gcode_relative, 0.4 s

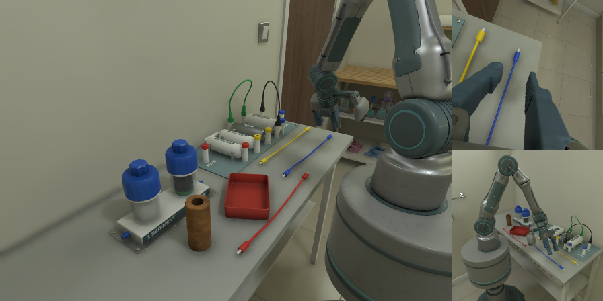R 418 -225 99, 11 -57 -81, -94 -33 10, 45. Base. Camera -206 664 508, 75 -48 -46, -54 -84 0

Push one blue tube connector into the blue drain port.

G91 G1 X14.1 Y-55.9 Z-2.8 A-16.2 B-3.8 C2.5 S44.9
